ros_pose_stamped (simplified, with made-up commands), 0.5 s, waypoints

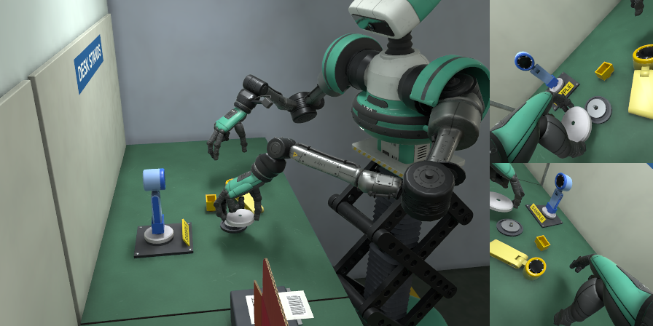R 441 -261 116, -1 -1 -100, 99 11 -1, 89, tips 15 -5 124, 24 99 125, 6 99 125, -10 40 66, -21 39 59. L 528 41 68, -1 -1 -100, -87 50 1, 68, tips 15 -7 125, 23 -91 126, 6 -89 125, -10 -41 58, -21 -41 53. Base. Camera 916 1002 666, -35 -85 -40, -92 39 -1
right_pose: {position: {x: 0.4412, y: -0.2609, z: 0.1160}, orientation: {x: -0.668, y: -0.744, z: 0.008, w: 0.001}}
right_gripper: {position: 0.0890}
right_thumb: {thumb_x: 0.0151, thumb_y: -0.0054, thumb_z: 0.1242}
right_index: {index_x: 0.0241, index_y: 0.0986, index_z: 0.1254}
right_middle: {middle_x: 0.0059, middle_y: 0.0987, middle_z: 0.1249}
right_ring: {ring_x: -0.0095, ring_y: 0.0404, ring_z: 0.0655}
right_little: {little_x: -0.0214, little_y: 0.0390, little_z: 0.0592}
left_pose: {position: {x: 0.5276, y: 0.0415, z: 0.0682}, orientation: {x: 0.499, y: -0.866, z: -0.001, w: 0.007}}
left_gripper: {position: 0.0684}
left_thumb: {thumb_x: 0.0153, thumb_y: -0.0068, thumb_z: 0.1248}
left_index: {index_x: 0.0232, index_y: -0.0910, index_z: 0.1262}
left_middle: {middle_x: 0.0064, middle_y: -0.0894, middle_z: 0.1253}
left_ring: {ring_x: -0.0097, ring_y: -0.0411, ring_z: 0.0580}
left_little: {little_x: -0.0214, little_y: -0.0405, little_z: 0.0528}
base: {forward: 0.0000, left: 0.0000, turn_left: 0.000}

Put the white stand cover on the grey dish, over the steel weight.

right_pose: {position: {x: 0.4409, y: -0.2607, z: 0.1161}, orientation: {x: -0.668, y: -0.744, z: 0.008, w: 0.001}}
right_gripper: {position: 0.0889}
right_thumb: {thumb_x: 0.0152, thumb_y: -0.0053, thumb_z: 0.1242}
right_index: {index_x: 0.0240, index_y: 0.0985, index_z: 0.1254}
right_middle: {middle_x: 0.0059, middle_y: 0.0989, middle_z: 0.1249}
right_ring: {ring_x: -0.0095, ring_y: 0.0401, ring_z: 0.0648}
right_little: {little_x: -0.0213, little_y: 0.0390, little_z: 0.0593}
left_pose: {position: {x: 0.5444, y: 0.0245, z: 0.0655}, orientation: {x: 0.500, y: -0.866, z: 0.001, w: 0.006}}
left_gripper: {position: 0.0537}
left_thumb: {thumb_x: 0.0152, thumb_y: -0.0172, thumb_z: 0.1245}
left_index: {index_x: 0.0232, index_y: -0.0898, index_z: 0.1263}
left_middle: {middle_x: 0.0065, middle_y: -0.0799, middle_z: 0.1243}
left_ring: {ring_x: -0.0106, ring_y: -0.0428, ring_z: 0.0555}
left_little: {little_x: -0.0214, little_y: -0.0415, little_z: 0.0508}
base: {forward: 0.0000, left: -0.0001, turn_left: 0.000}
